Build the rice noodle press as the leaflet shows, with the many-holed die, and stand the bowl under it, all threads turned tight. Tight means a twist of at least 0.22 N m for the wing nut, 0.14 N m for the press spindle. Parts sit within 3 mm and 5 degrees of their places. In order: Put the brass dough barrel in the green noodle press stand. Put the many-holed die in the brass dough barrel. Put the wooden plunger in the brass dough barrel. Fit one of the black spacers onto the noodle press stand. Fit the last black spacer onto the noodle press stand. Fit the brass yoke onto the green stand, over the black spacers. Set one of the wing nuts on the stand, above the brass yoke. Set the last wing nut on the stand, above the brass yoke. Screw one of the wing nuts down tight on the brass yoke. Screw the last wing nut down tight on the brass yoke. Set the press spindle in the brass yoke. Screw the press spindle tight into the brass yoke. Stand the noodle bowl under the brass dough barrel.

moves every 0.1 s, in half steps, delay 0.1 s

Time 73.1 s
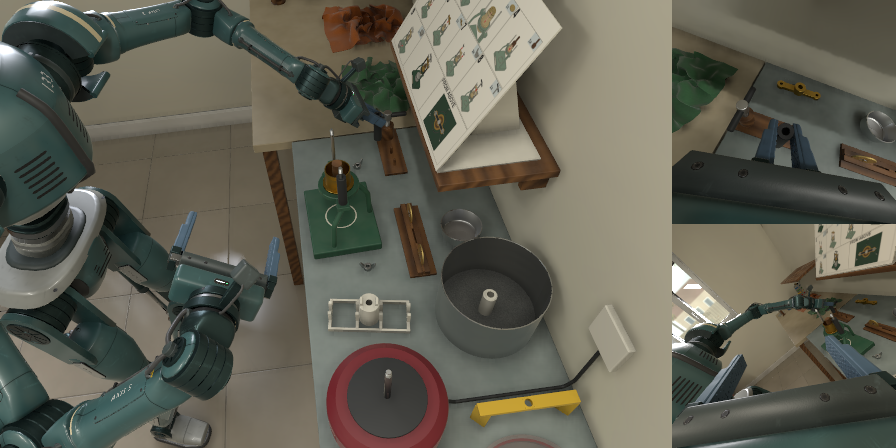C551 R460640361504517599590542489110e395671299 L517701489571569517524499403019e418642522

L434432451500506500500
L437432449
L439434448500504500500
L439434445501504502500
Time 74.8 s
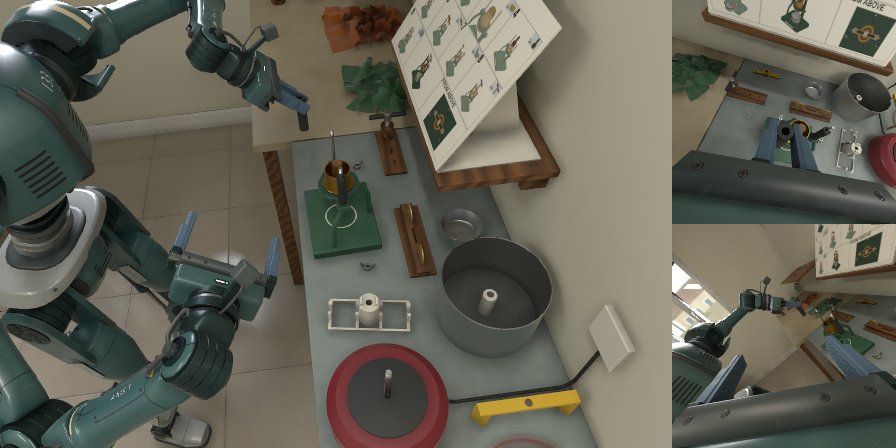C551 R460640361504517599590542489110e395671299 L480661454571569511515500401019e422630521

L515502502
L531504505
L544504507500502500500
L549502508502502499500
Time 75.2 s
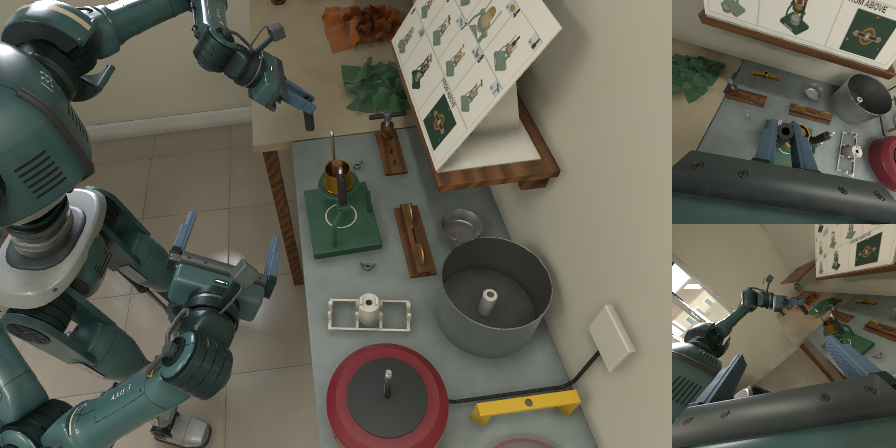C551 R460640361504517599590542489110e395671299 L486662455571569510515500401019e422630520

L546502507
L536504506
L524504505
L514504503500500500500
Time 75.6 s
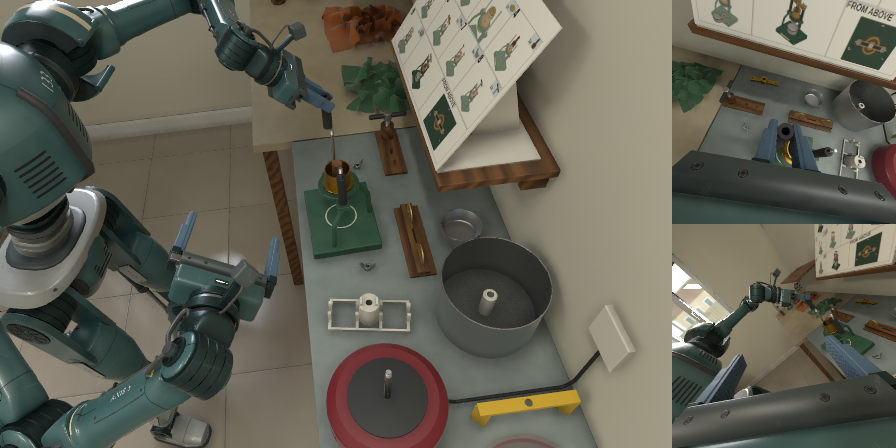C551 R460640361504517599590542489110e395671299 L493662456572569510514500401019e424631519

L505508501
L502514499
L500518500
L500518500
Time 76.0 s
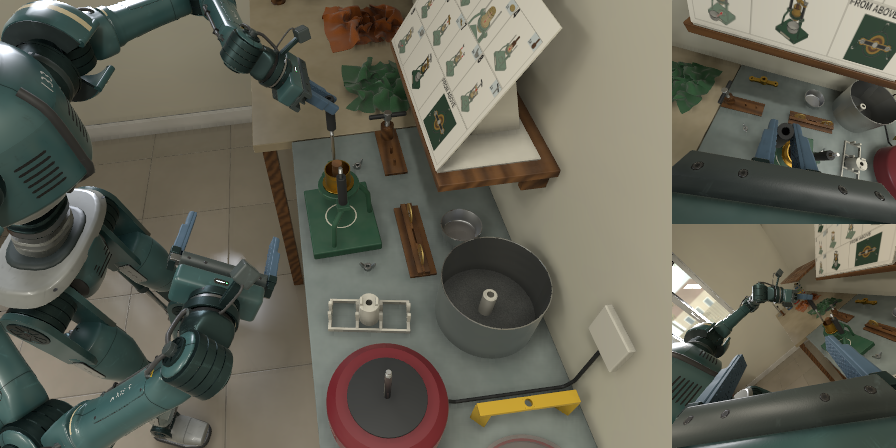C551 R460640361504517599590542489110e395671299 L494665456572569511514500401019e424632519

L500512500
L500504500
hold
hold
L500520500
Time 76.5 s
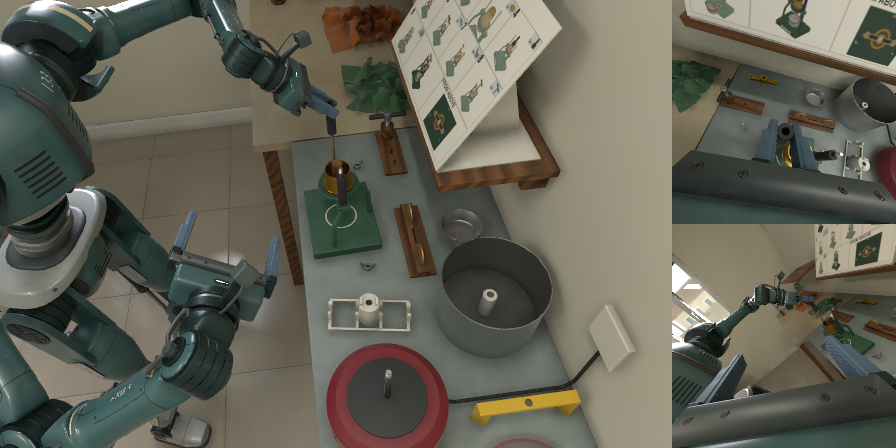C551 R460640361504517599590542489110e395671299 L494666456572569511514500401019e424632519

L500540500
L500554500
L500554500
L500556500
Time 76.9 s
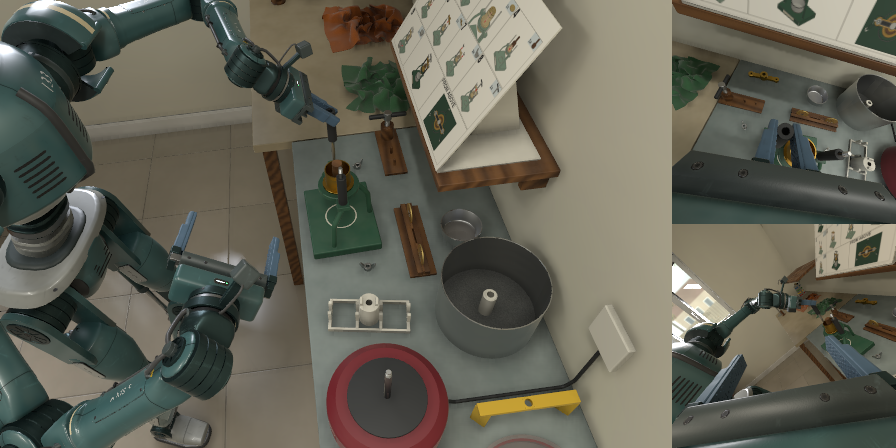C551 R460640361504517599590542489110e395671299 L494675456572569511514500401019e423636519

L500556500
L500556500e501512497
L500552500e501512497
L500540500
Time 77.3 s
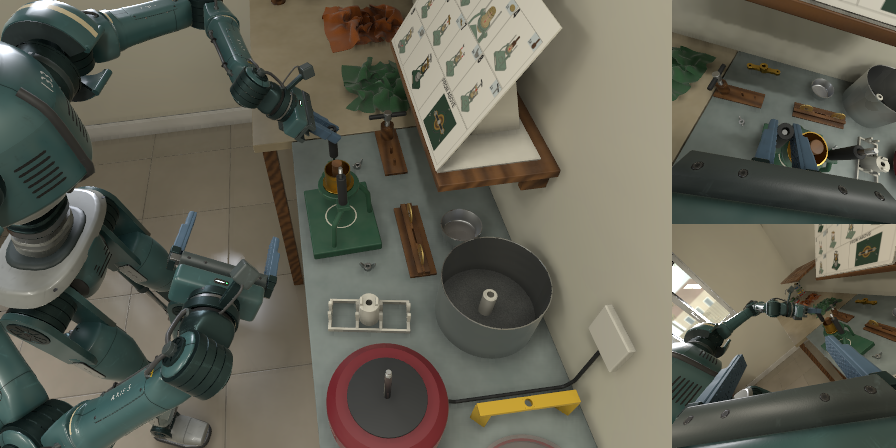C551 R460640361504517599590542489110e395671299 L494686456572569511514500401019e423640518

L500528500
L500514500
hold
L500502500501500502500
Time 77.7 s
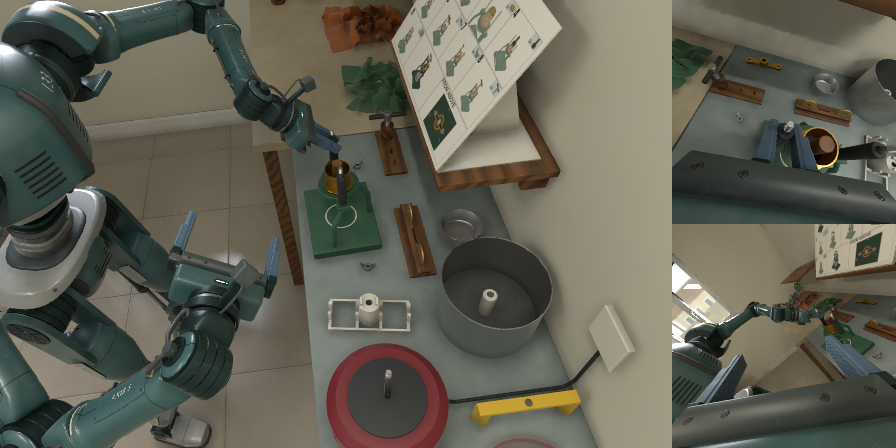C551 R460640361504517599590542489110e395671299 L494691456572569511514500401019e423641518

hold
hold
L500502500500500500515
hold
hold
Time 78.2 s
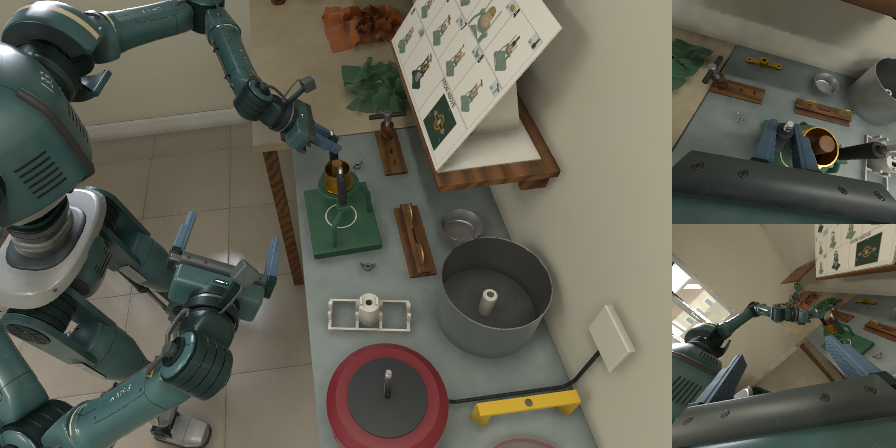C551 R460640361504517599590542489110e395671299 L494691456571569511514500401029e423641518

hold
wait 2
L497496499
L485480498
L472462496
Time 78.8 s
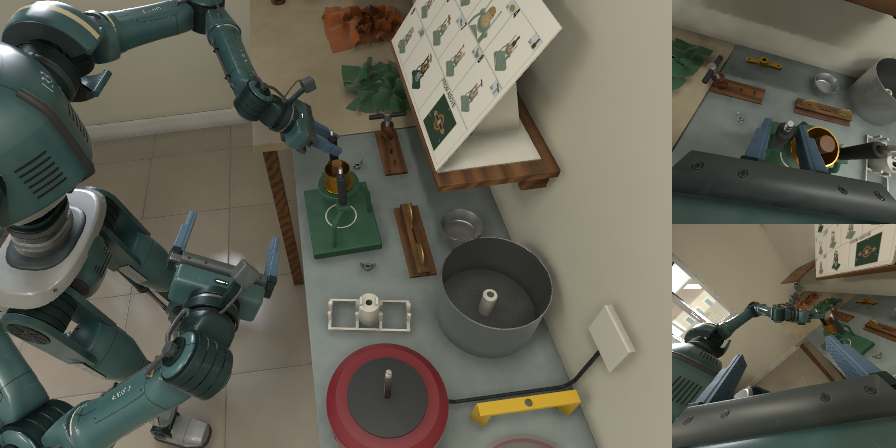C551 R460640361504517599590542489110e395671299 L494691456571569511514501401034e423641518

L465456495
L467460496
L479476496
hold
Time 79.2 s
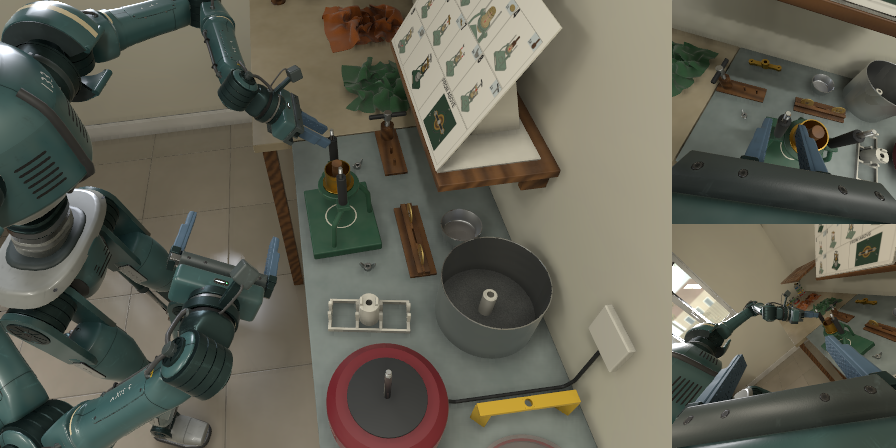C551 R460640361504517599590542489110e395671299 L487682455572569511514500401034e422638520

hold
hold
hold
L495478499500500500517
L492452498
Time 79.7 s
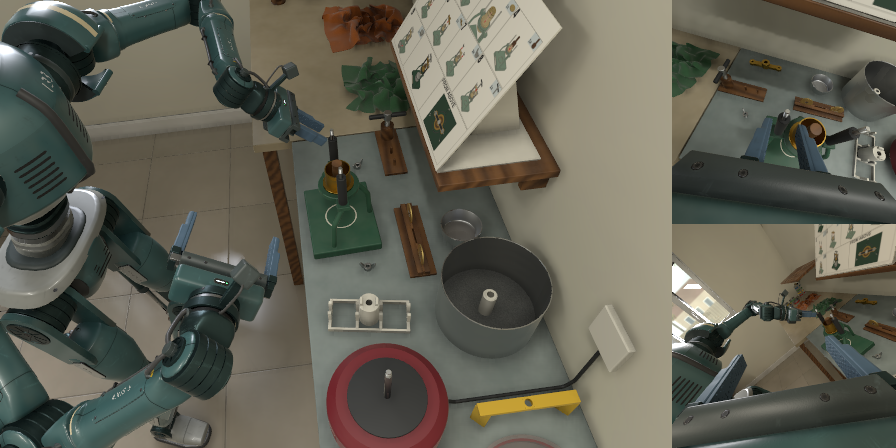C551 R460640361504517599590542489110e395671299 L487682455571569511514501401034e422638520

L497426499
L505418501
L507424500
L504442500
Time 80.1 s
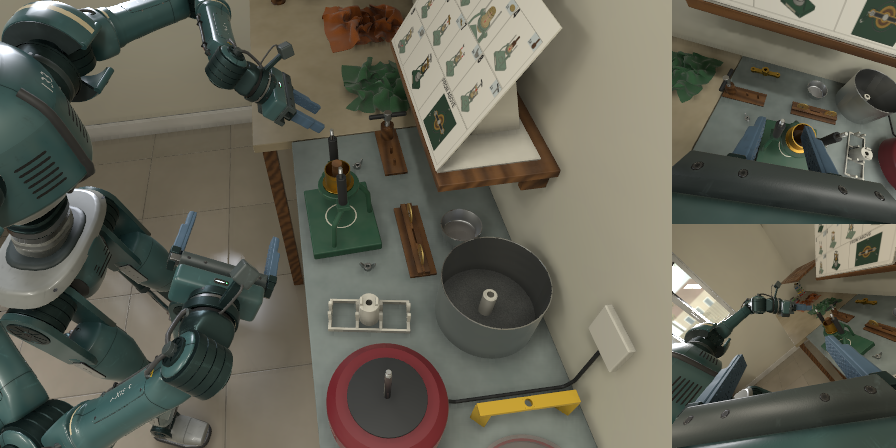C551 R460640361504517599590542489110e395671299 L486666455572569511514500401051e422632520

L502468499
L500490500
hold
L500500500
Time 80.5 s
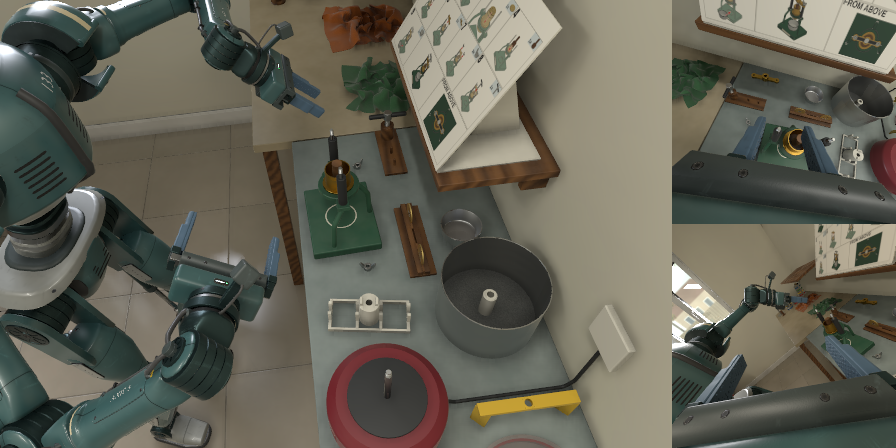C551 R460640361504517599590542489110e395671299 L487661455571569511514501401051e423630520

B501500499
B509503491
B522507477
B538512462
B549515452
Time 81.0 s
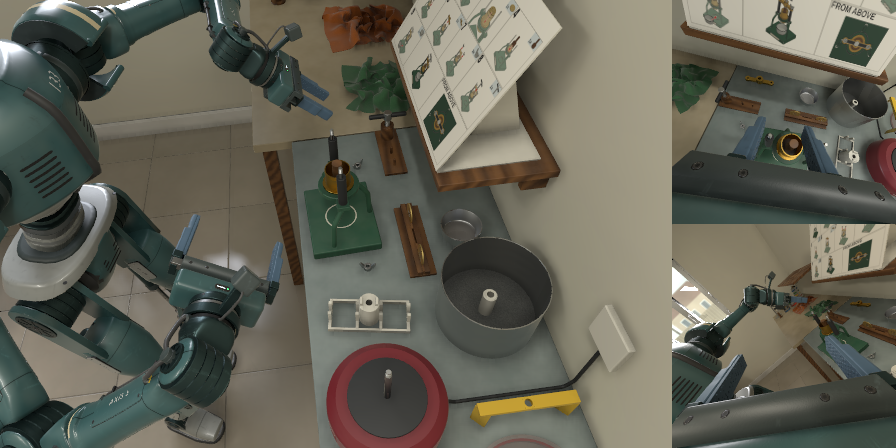C551 R465639357510517598589542484110e397671298 L497660448572569507509501400051e438630517

B554516447
B551515449
B542513457
B528509471
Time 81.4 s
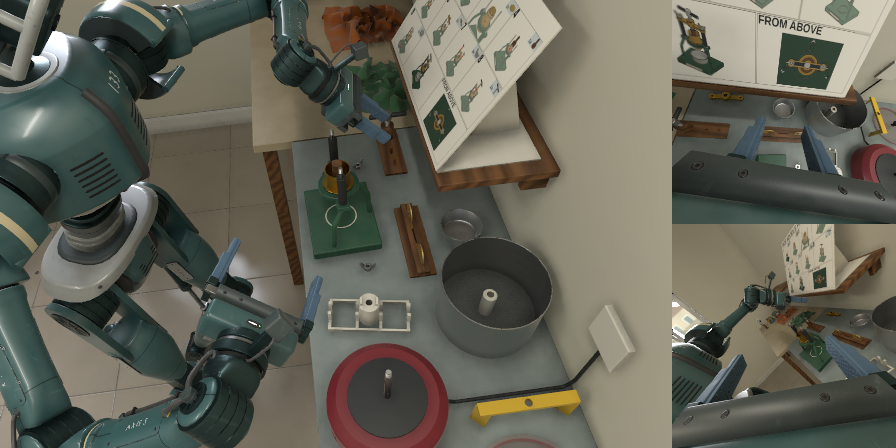C551 R479640344524517596586543471110e403671296 L524661430572569496494501400051e474630507

B512504487
hold
hold
hold
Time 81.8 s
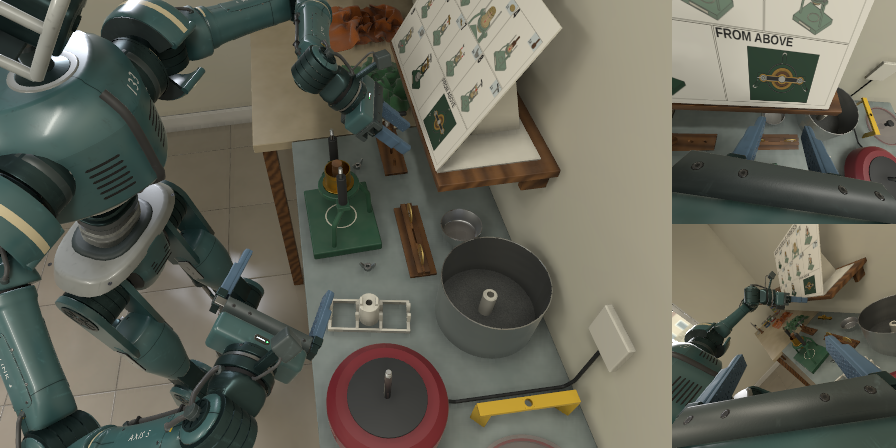C551 R480640342526517595585542470110e403671296 L527660427572569495492501400051e479630505

hold
hold
hold
L499520522491496508500
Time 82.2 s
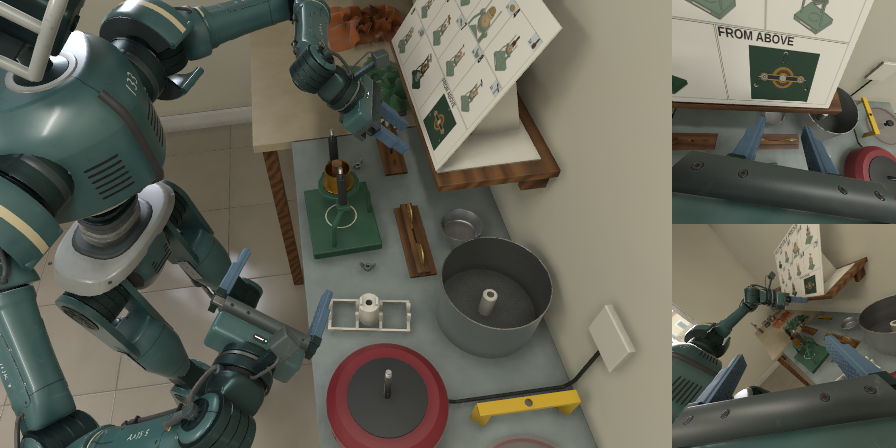C551 R480640342526517595585542470110e403671296 L527661427572569495492501400051e479630505

L500542547479492515500
L497560569470488516500
L499568580466484513500
L502574582467484503500
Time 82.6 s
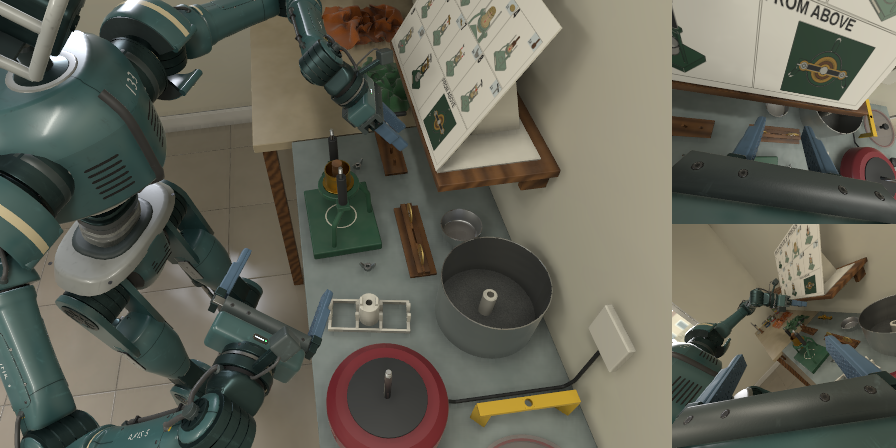C551 R480640342526517595585542470110e403671296 L527672439566574486501481402051e467633519

L507576582469484491500
L511576582474486480500
L518576580482486474500
L527576577492488470500
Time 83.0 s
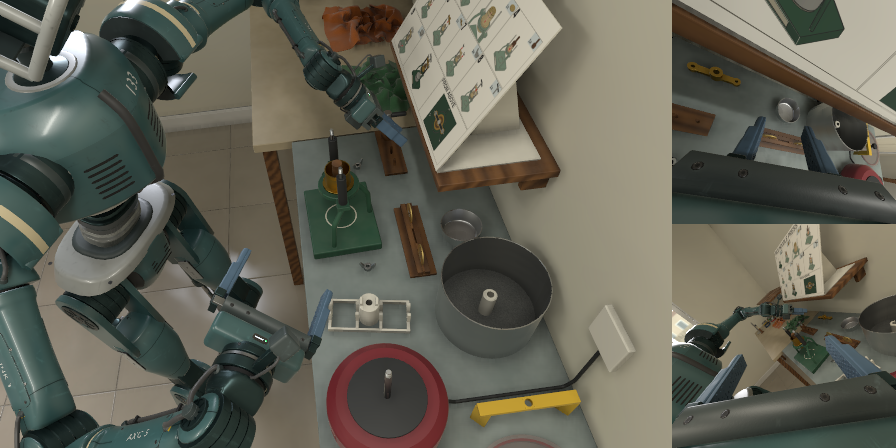C551 R480640342526517595585542470110e403671296 L530688457575563481508462408051e452632530

L532578574497490472500
L539578572505492474500
L545578571513492478500
L553576569520492486500
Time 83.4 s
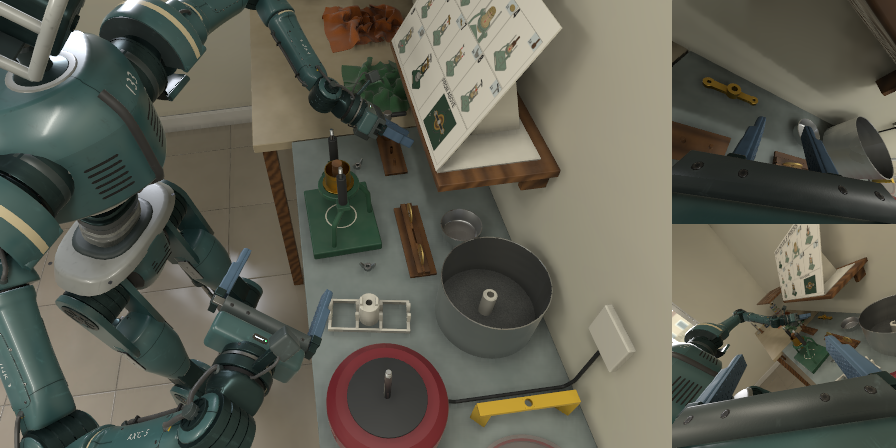C551 R480640342526517595585542469110e403671296 L537705472586549488507463407051e451637529

L557576568525492495500
L560576566533492504500
L562572561538492512500e546534461
L554560547536492518500e547526458
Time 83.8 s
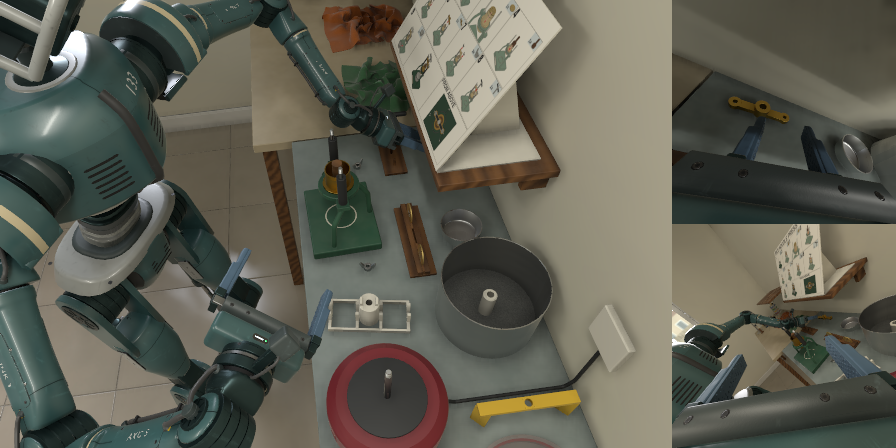C551 R480640342526517595585542469110e403672296 L550721485586551503512484402051e459645523

L543542533530492519500e542518461
L522522517517496513500
L508506505508498505500
hold
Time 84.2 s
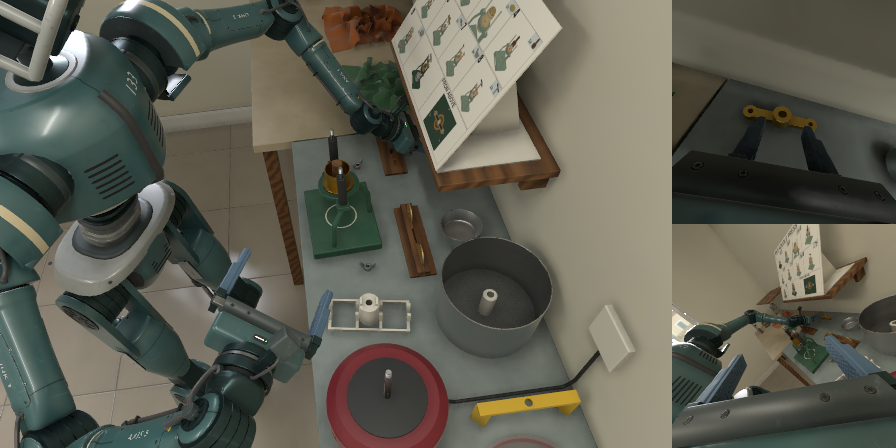C551 R480640342526517595585542469110e403671296 L556727490581557513516500401051e464647518

hold
hold
hold
L514510503498500501500
L527520507
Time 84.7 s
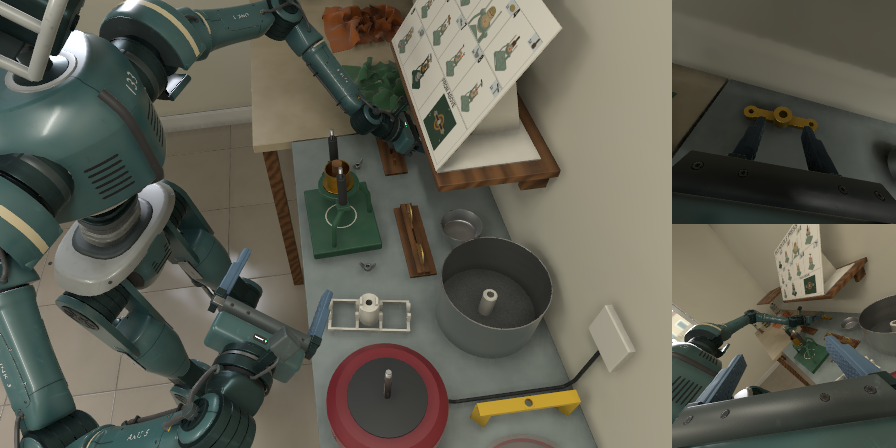C551 R480640342526517595585542470110e403671296 L556727490581557514516500401051e465648517

L534526506
L534524506
L531520505500502500500
L528518504
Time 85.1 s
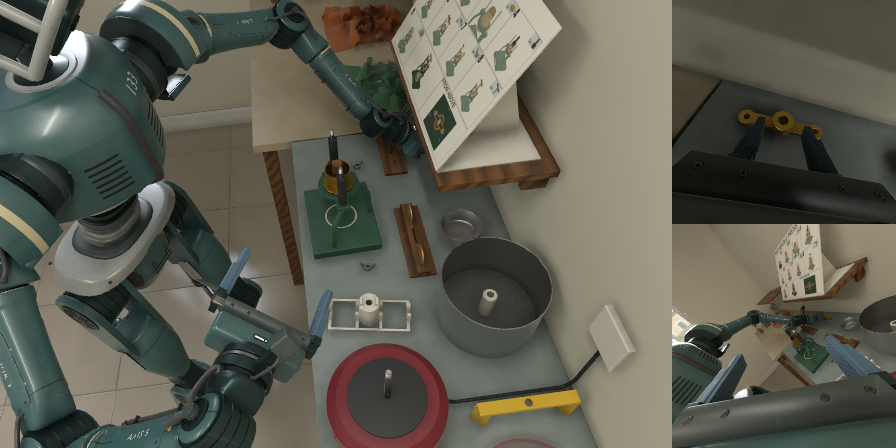C551 R480640342526517595585542470110e403671296 L563732491581558513516500401051e468652512

L523516503
L518512503
L508506502
L503502501
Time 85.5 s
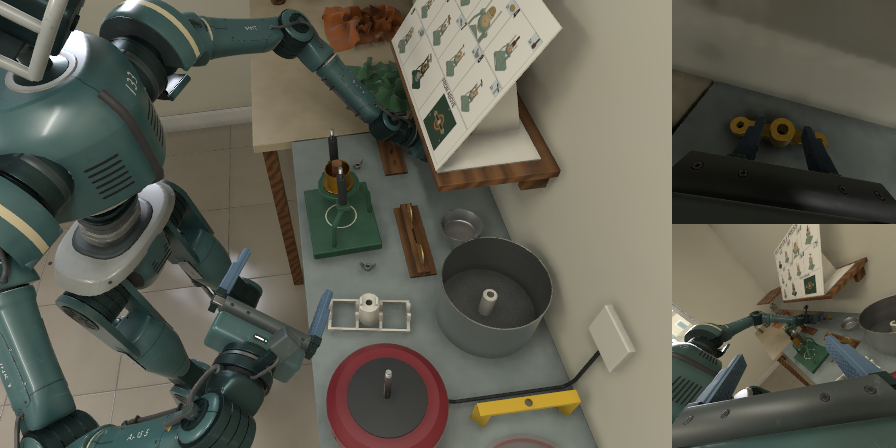C551 R480640342526517595585542470110e403671296 L567735492581558513516500401051e470654509

hold
hold
L500500500500500500460
L500500500500500500460
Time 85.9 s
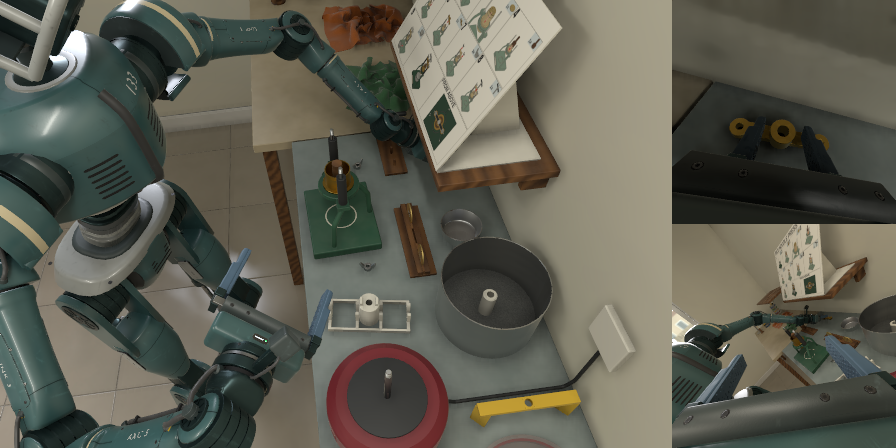C551 R480640342526517595585542470110e403671296 L567735492581558513516500401044e470654508

L500500500500500500460
L500500500500500500465
hold
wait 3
L497478499498500497500
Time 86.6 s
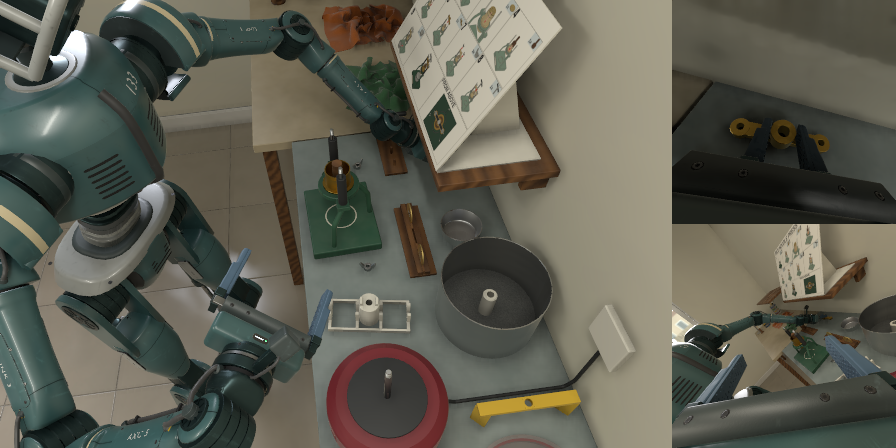C551 R480640342526517595585542470110e403671296 L567735492581558513516500401034e470654508

L491456496494500494500
L465444488488498484500
L434448474479500477500
L415448462478504478500
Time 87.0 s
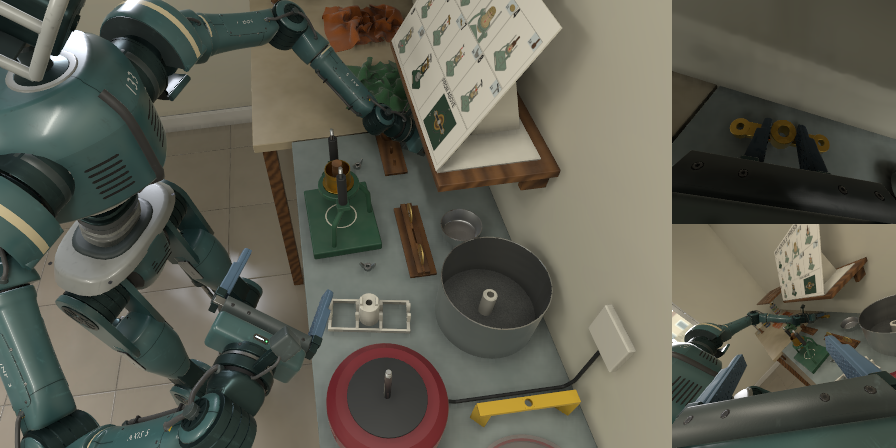C551 R480640342526517595585542470110e403671296 L560726489586551508516490402034e464650517

L416442457481506488500
L420436452486508497500
L429430451489508502500
L436424452492508507500
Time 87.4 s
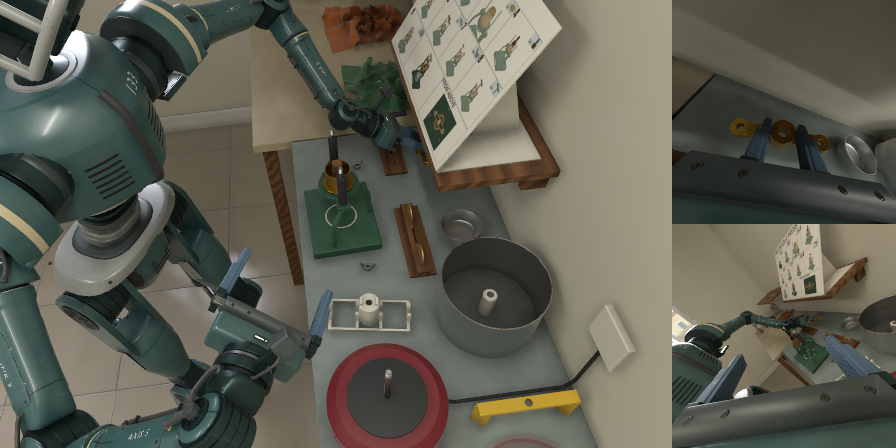C551 R480640342526517595585542470110e403671296 L543714480588548499510478403034e455642526

L443418450494510510500
L449414446498510513500
L457410447501510513500
L461408446501512513500
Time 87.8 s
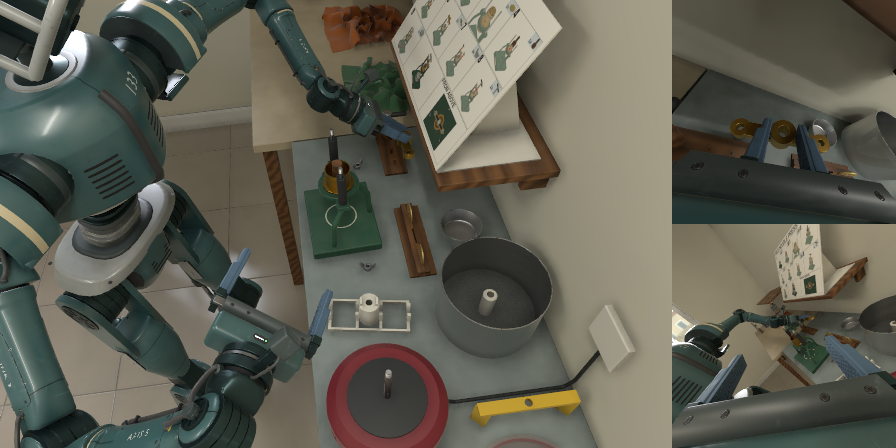C551 R480640342526517595585542470110e403671296 L532696470583556492506477403034e449633531

L468406447501512513500
L473406444504510514500
L478404443507510512500
L483406440508510509500
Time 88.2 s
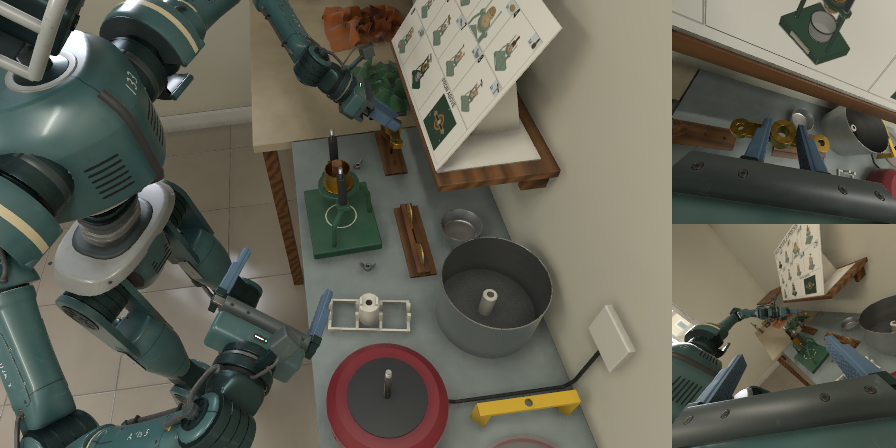C551 R480640342526517595585542470110e403671296 L525677459576564489502481402034e449630531

L490406441510510506500
L499408436515506498500e572508457
L507416433518502491500e586504442
L513434439519498484500e585504431
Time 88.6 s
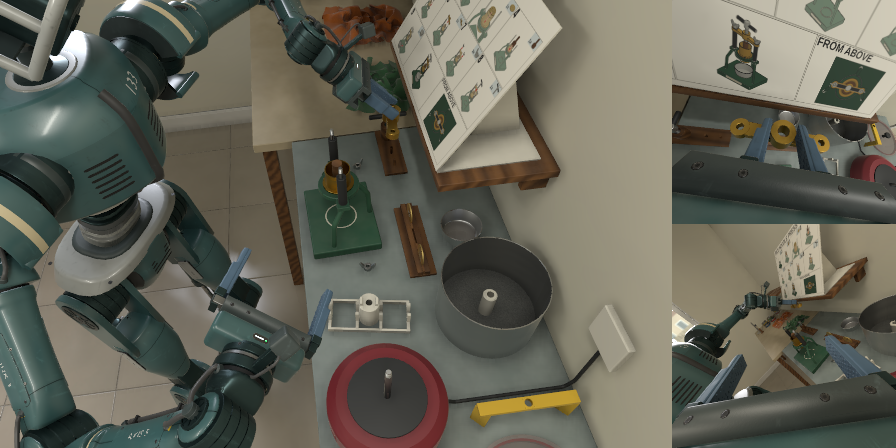C551 R480640342526517595585542469110e403671296 L525659446576565492497491400034e462631523

L514456452518496483500e568506438
L507476473511496487500e538504466
hold
L500496500
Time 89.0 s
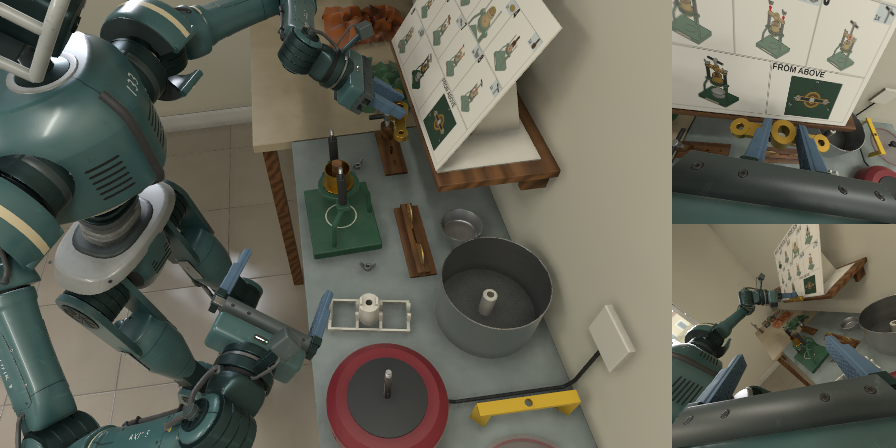C551 R480639342526517595585542470110e403671296 L526653440581559499499500400034e472632514

hold
B499499501
B491497509
B477492523
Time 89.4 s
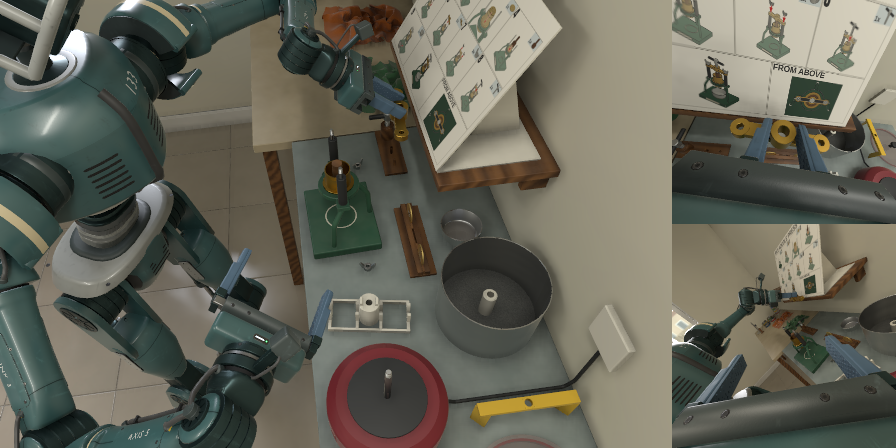C551 R480640342525517595585543470110e403671296 L526653441581559500500500400034e470632515

B463486539
B452481550
L493494500501500497500 B448479554
B451480552
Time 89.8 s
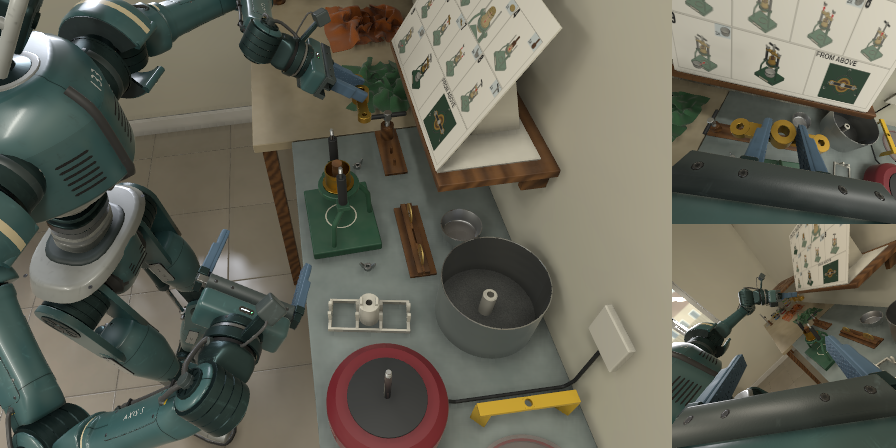C551 R468640355512517598589542482110e398671298 L501653458581558511513500401034e436632524

B460484543
B474490528
L504502500 B490496511
hold
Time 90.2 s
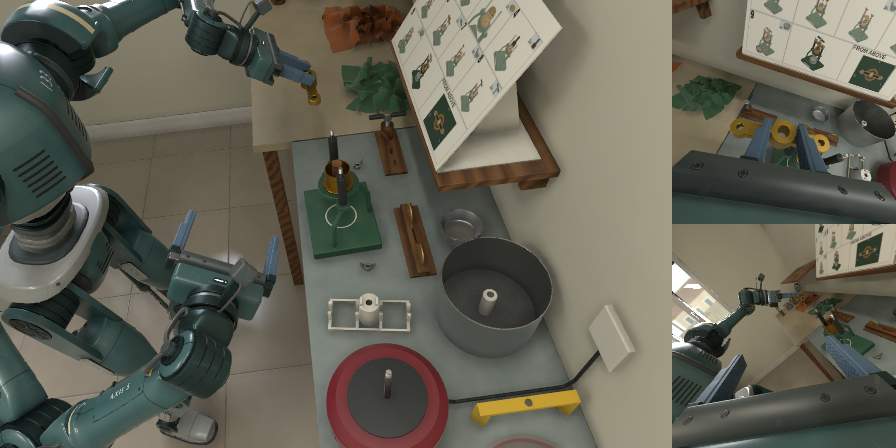C551 R459639362503517599590542490110e395671300 L482652468580558518522500402034e412632528

hold
hold
hold
hold
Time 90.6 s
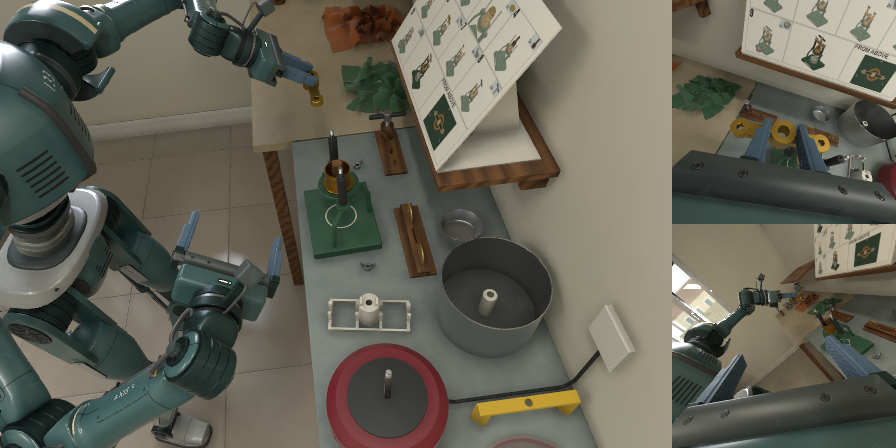C551 R460640361504517599590542489110e396671299 L484653468579558518522500402034e414632528

hold
hold
hold
L500512477500502500500
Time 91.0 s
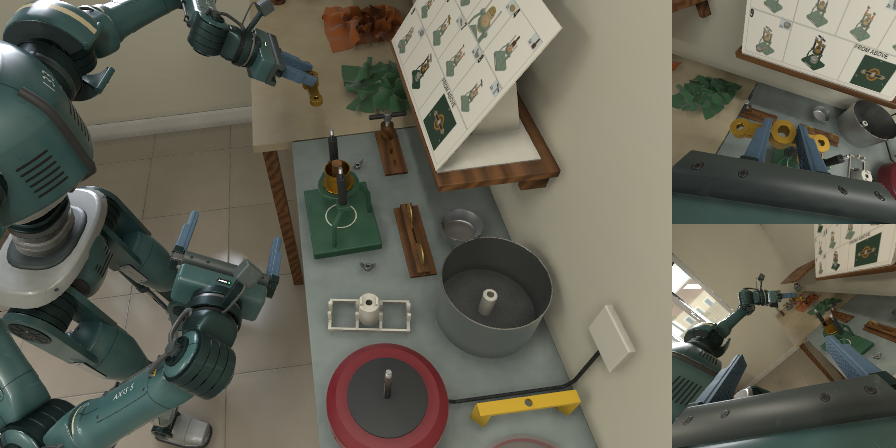C551 R460640362504517599590542489110e396671299 L484653468579558518522500402034e413632528

L503526454500504500500
L503540431502506499500
L499544419501506497500
L494548413499506498500
